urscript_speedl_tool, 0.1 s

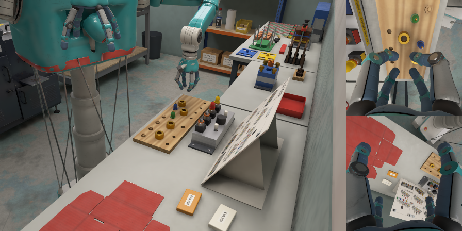R -182 192 676, 0 100 0, 68 0 73, 126, tips 0 -73 123, 72 0 123, 0 72 123, -72 0 123. L 86 491 1096, 0 100 0, -95 0 -32, 30, tips 0 22 123, 22 0 123, 0 -22 124, -21 0 123. Base. Camera 1434, 3 50 87, 100 -6 0

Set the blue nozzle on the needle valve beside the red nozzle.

speedl(in_tool([0.000, 0.000, 0.000, 0.00, 0.00, 0.00]), a=5) # right
rq_move(0) # right
set_thumb([0.000, 0.000, 0.000]) # right
set_index([0.000, 0.000, 0.000]) # right
set_middle([0.000, 0.000, 0.000]) # right
set_ring([0.000, 0.000, 0.000]) # right
speedl(in_tool([-0.114, 0.075, 0.157, 0.00, 0.00, 0.00]), a=5) # left
rq_move(194) # left
set_thumb([0.000, 0.000, 0.000]) # left
set_index([0.000, 0.000, 0.000]) # left
set_middle([0.000, 0.000, 0.000]) # left
set_ring([0.000, 0.000, 0.000]) # left
set_base([0.000, 0.000, 0.00])
